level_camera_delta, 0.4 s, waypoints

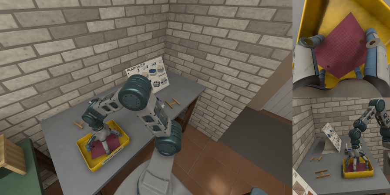R -256 682 354, 0 100 0, -48 0 88, 137, tips 0 -76 158, 99 0 155, 0 80 159, -98 0 156. Base. Camera 704, 0 66 75, 100 0 0

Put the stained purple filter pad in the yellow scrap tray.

R500499500500500500501t500498500m500502500 B500500500
